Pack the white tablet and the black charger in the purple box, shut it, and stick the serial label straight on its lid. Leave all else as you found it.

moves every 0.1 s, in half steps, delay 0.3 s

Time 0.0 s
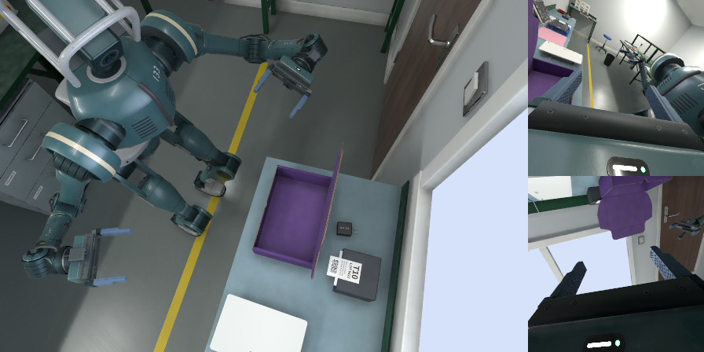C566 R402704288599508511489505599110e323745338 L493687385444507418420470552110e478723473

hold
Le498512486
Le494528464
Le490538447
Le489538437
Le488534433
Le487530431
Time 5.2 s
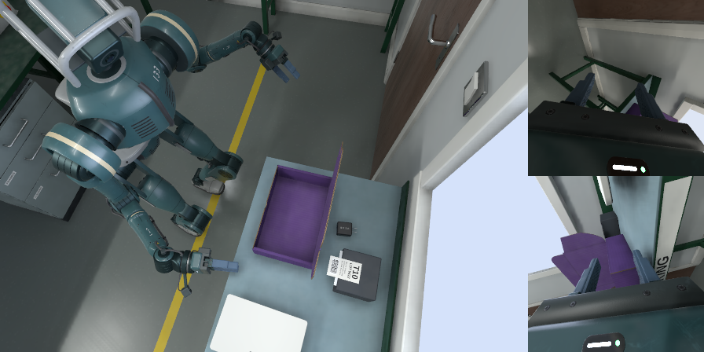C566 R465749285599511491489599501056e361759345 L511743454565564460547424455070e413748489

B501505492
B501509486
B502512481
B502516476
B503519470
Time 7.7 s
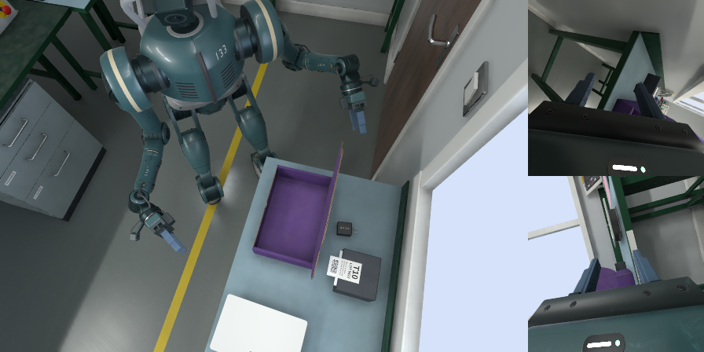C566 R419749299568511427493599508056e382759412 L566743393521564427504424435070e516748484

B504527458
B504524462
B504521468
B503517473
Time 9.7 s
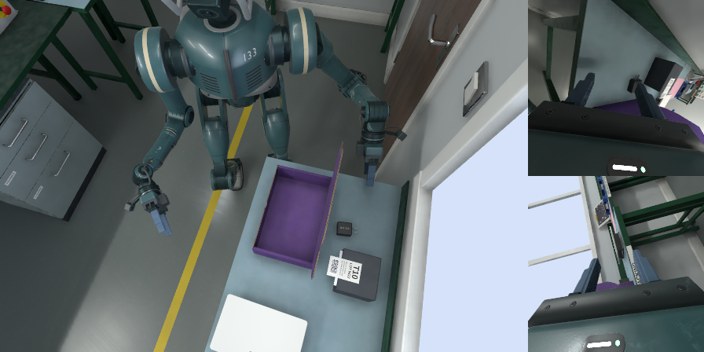C566 R406749312545511411495599509056e402759431 L564744349500582443486444418070e569741438

L455502442537500500500e507444380
L455494442535500501500e491444382
L462466446529502500500e490432393
L471442448525502499500e490420403
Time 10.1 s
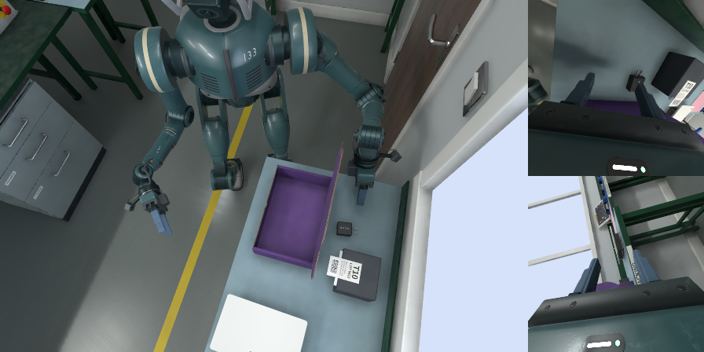C566 R406749312545511411495599509056e402760431 L556745337501594467487467406070e576729413

L478462444523500500500e481428414
L477504440521500501500e470444427
L480548449516500500500e477462452
L486568464512500499500e482482474
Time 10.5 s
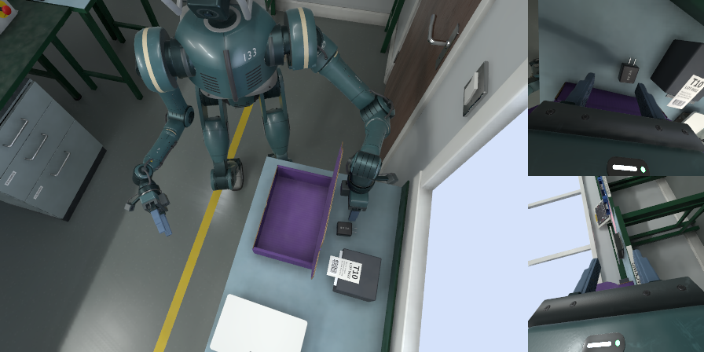C566 R406749312545511411495599509056e402760431 L550739327501599486487486402070e574717397

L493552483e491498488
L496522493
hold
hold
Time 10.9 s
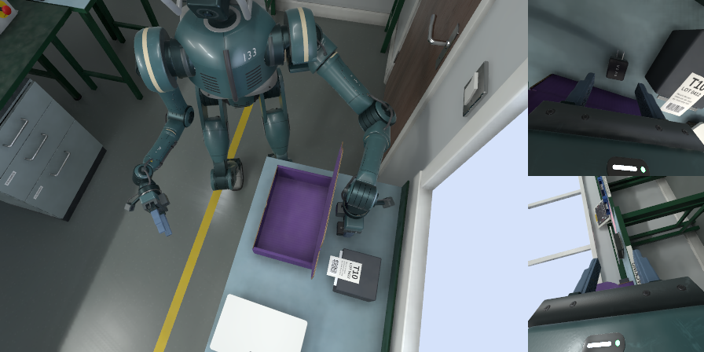C566 R406749312545511411495599509056e402759431 L547745317502600500487500401070e569709386

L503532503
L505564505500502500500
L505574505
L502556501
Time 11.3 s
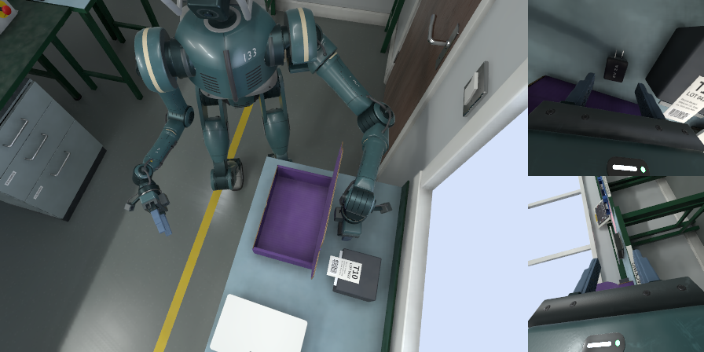C566 R406749312545511411495599509056e402760431 L546748316502600500487500401070e569710386

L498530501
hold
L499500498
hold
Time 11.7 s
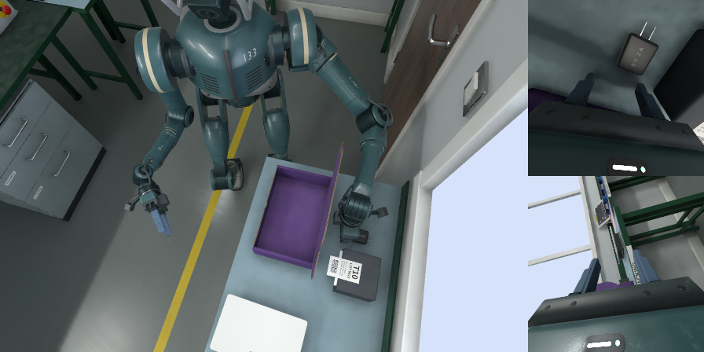C566 R406749312545511411495599509056e402760431 L547762317502600500486500401070e569714388

L505498496499502498500
L525494485498510492500
L548492472496520485500
L558496470495522483500
L553502475496516486500
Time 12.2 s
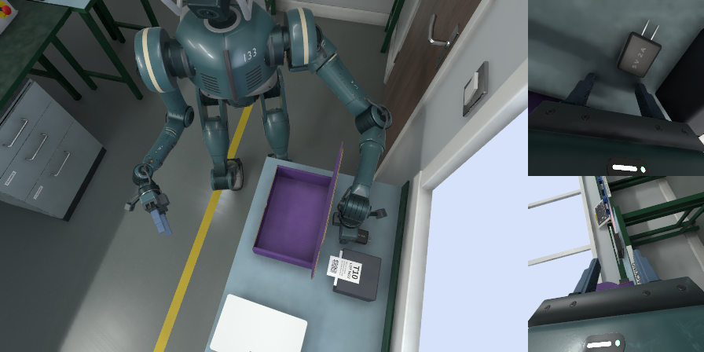C566 R406749312545511411495599509056e402760431 L547762316502600500486500401070e569714388

L534504487498508492500
hold
L502500499
hold
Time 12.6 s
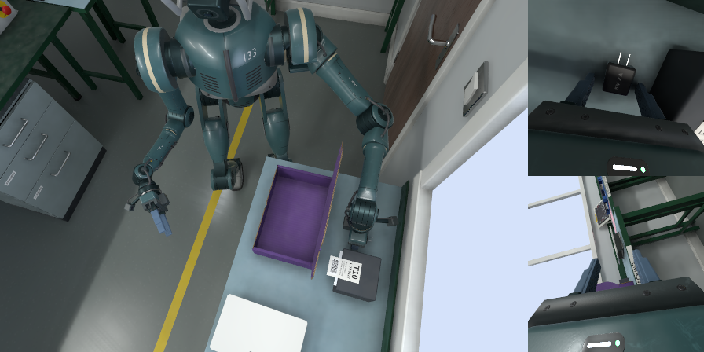C566 R406749312545511411495599509056e402760431 L559761311513599496472500404070e569711386

L500500500500500500460
L500500500500500500460
L500500500500500500460
L500500500500500500460
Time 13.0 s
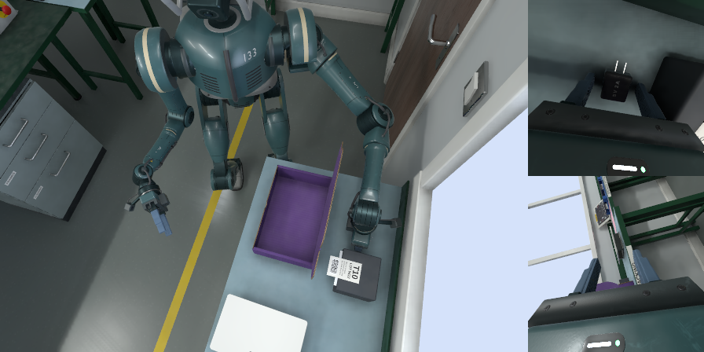C566 R406749312545511411495599509056e402760431 L560761310513599496472500404070e569710386

L500500500500500500460
L500500500500500500460
L501494502500500500490
L503466512496500501490
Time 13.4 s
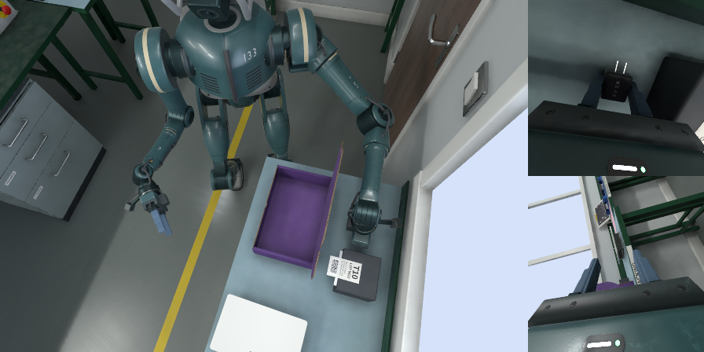C566 R406749312545511411495599509056e402760431 L560761310513599496472500404041e569710386

L507438527492500502490
L514446558488502503500
L519474586485502504500
L522496602481504505500
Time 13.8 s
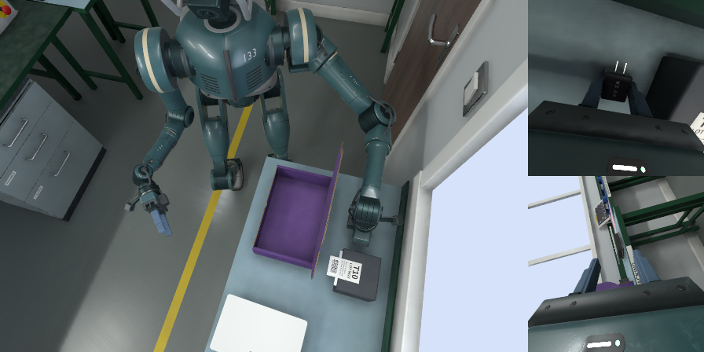C566 R406749312545511411495599509056e402760431 L560757312513599494472498404041e570710387

L522500604481504505500
L522502604481502505500
L520502604481502505500
L520502602481504505500
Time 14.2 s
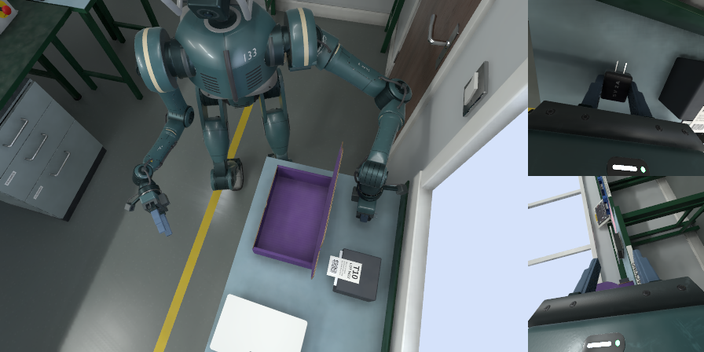C566 R406749312545511411495599509056e402760431 L563752330510598482470485406041e584708405

L520502602481504505500
L520502604481504505500
L519500599483504507500
L512498561489502505500
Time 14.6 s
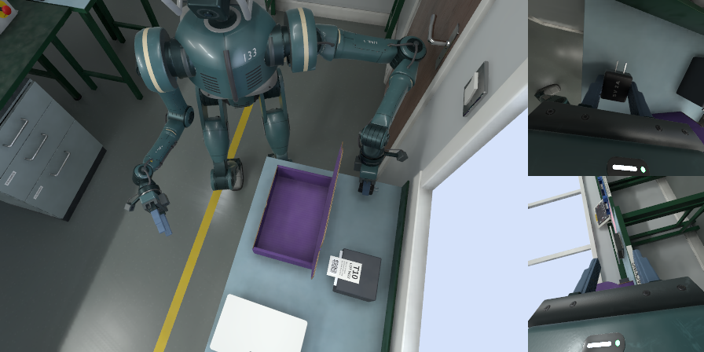C566 R406749312545511411495599509056e402760431 L568752354506594466469469410041e596688439

L506498521
hold
L502500499
hold
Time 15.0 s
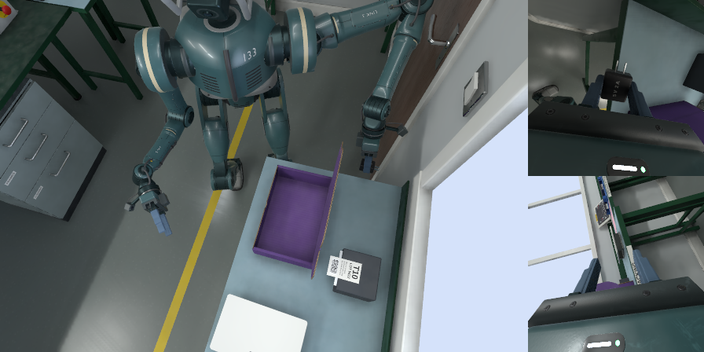C566 R406749312545511411495599509056e402760431 L570752367503591458468461414041e593666451

hold
B500498502
B501495506
B502491511
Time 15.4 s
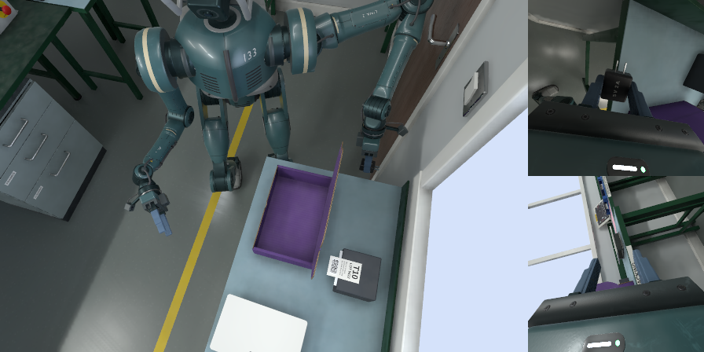C566 R406749312545511411495599509056e402760431 L570752367503591458468461413041e593666451

B503487515
B504484520
B505481524
B506477528
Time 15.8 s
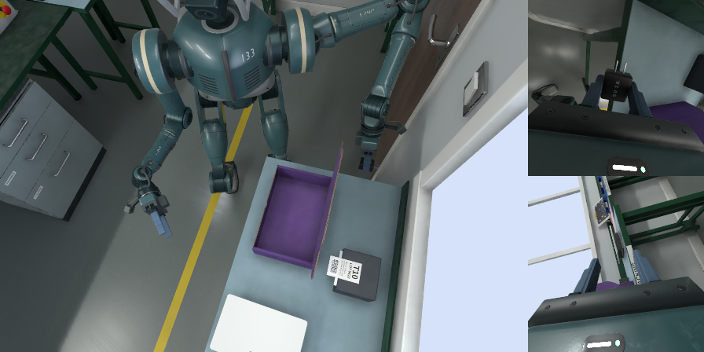C566 R407749310547511412495599509056e401760430 L569752369504591458470461413041e591666453

B507474531
B508471535
B508469538
B509467541
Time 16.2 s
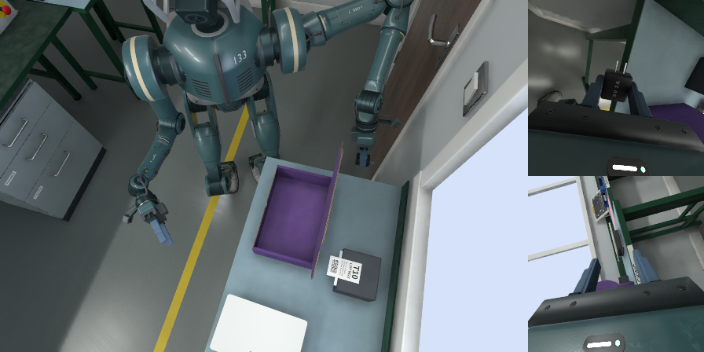C566 R408749303553511416494599509056e394760423 L566752374507591458477461411041e583666459

B510465544
B510464545
B510462547
B511460549
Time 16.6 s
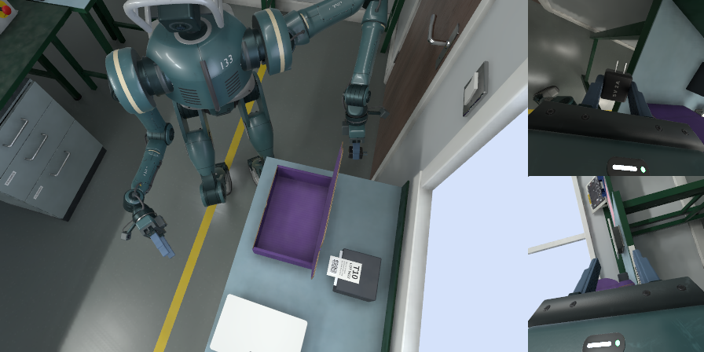C566 R412749292563511423493599508056e382760407 L560752382512591460488461409041e564666469

B511460549
B511460550
B511460550
B512460550
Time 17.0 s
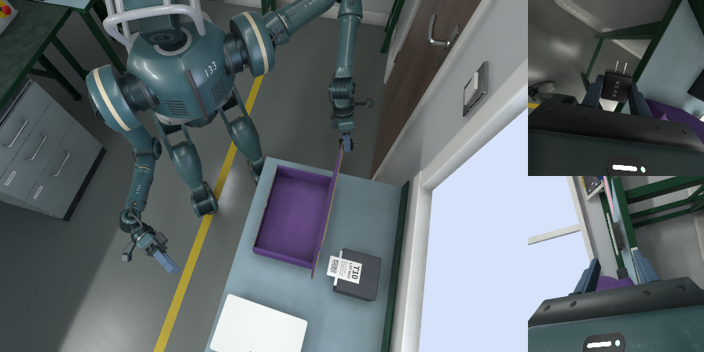C566 R418749280573511433492599507056e373760390 L552752390518591462501461408041e544666476

B511460548
B511462547
B510463546
B510465544
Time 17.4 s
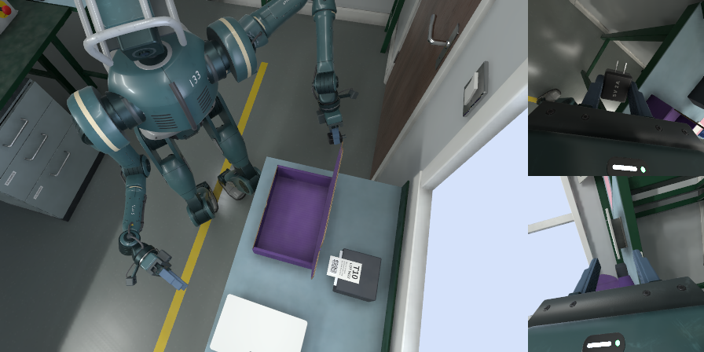C566 R426749270581511443491599506056e367760376 L544752396522591464513461409041e528666480

B509466541
B508469538
B507471536
B507474532
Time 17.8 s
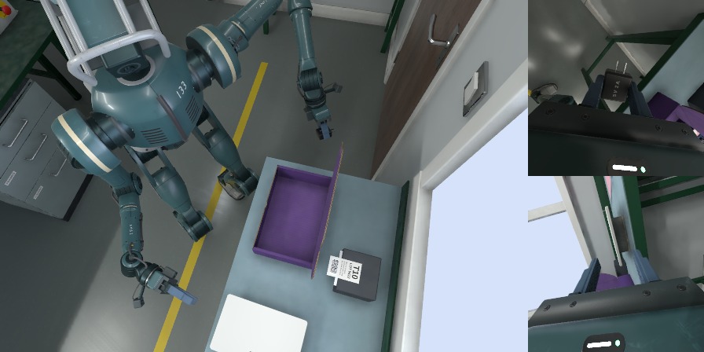C566 R435749259589511455491599505056e361760353 L534752401527591468526461412041e503666483

B506477528
B505480524
L500500500 B504483521
B503487516
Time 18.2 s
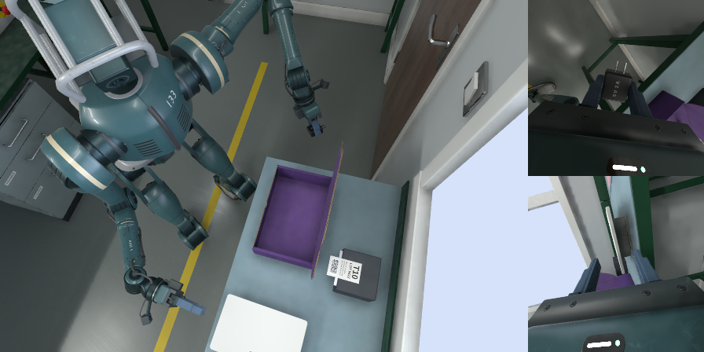C566 R442749253593511464490599504056e360760340 L527752404530591471534461414041e489666482

B502491512
B502495507
hold
hold
